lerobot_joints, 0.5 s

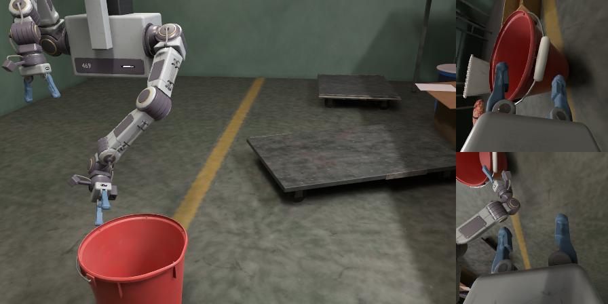R joints 160 -3 25 118 1 -35 -166, 351 -74 587, 10 13 -99, 16 -98 -12, 72. L joints 55 7 65 63 20 81 80, 460 132 273, 79 43 -45, -20 -50 -84, 72. Torso joints 35. Base. Camera 1308 710 872, -89 -21 -39, -22 98 -2
{"right_j1.pos": 160.2, "right_j2.pos": -2.8, "right_j3.pos": 24.9, "right_j4.pos": 117.8, "right_j5.pos": 1.3, "right_j6.pos": -34.7, "right_j7.pos": -166.0, "right_grip.pos": 100, "left_j1.pos": 55.1, "left_j2.pos": 7.2, "left_j3.pos": 64.9, "left_j4.pos": 62.8, "left_j5.pos": 20.4, "left_j6.pos": 80.9, "left_j7.pos": 80.0, "left_grip.pos": 100, "t1.pos": 34.6, "forward.pos": 0.0, "left.pos": 0.0, "turn_left.pos": 0.0}

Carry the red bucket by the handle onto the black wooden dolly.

{"right_j1.pos": 160.1, "right_j2.pos": -2.8, "right_j3.pos": 24.8, "right_j4.pos": 117.6, "right_j5.pos": 1.3, "right_j6.pos": -34.7, "right_j7.pos": -166.1, "right_grip.pos": 100, "left_j1.pos": 55.5, "left_j2.pos": 3.5, "left_j3.pos": 62.7, "left_j4.pos": 47.5, "left_j5.pos": 16.7, "left_j6.pos": 68.5, "left_j7.pos": 77.5, "left_grip.pos": 100, "t1.pos": 34.7, "forward.pos": 0.0, "left.pos": 0.0, "turn_left.pos": 0.0}
